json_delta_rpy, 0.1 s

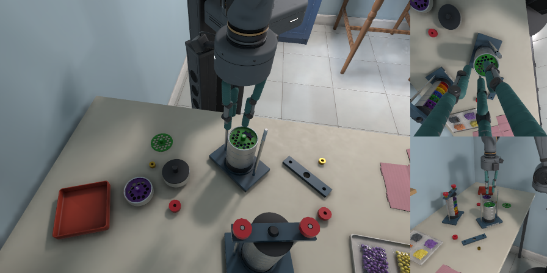R 391 -295 221, 0 -2 -100, -93 36 -1, 30. Base. Camera 668 -539 657, -50 30 -81, 54 84 -2

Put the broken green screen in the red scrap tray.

{"arm": {"position": {"x": 2.0, "y": 6.5, "z": -10.0}}}
